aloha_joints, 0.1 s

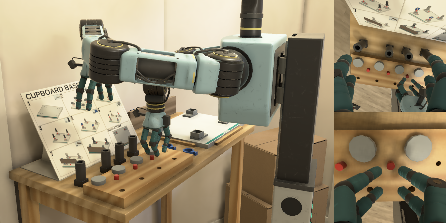R joints 81 11 -96 106 -101 85 18, 336 44 40, 0 0 -100, -19 -98 0, 23, tips 19 -20 131, 19 20 131, -19 20 131, -19 -20 131. L joints 97 31 -85 86 -84 99 -35, 513 124 207, 0 0 -100, 0 -100 0, 112, tips 19 66 131, 19 -66 131, -19 -66 131, -19 66 131. Torso joints 736. Base. Camera -163 1160 512, 37 -89 -27, -92 -38 0
[1.700, 0.543, -1.479, 1.496, -1.473, 1.736, -0.604, 1.00, 0.019, 0.066, 0.131, 0.019, -0.066, 0.131, -0.019, -0.066, 0.131, -0.019, 0.066, 0.131, 1.407, 0.185, -1.684, 1.854, -1.769, 1.484, 0.307, 0.21, 0.019, -0.020, 0.131, 0.019, 0.020, 0.131, -0.019, 0.020, 0.131, -0.019, -0.020, 0.131, 0.736, 0.000, 0.000, 0.000]

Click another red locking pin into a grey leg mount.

[1.700, 0.542, -1.479, 1.496, -1.473, 1.736, -0.604, 1.00, 0.019, 0.066, 0.131, 0.019, -0.066, 0.131, -0.019, -0.066, 0.131, -0.019, 0.066, 0.131, 1.399, 0.184, -1.694, 1.851, -1.779, 1.475, 0.300, 0.21, 0.019, -0.020, 0.131, 0.019, 0.020, 0.131, -0.019, 0.019, 0.131, -0.019, -0.019, 0.131, 0.736, 0.000, 0.000, 0.000]
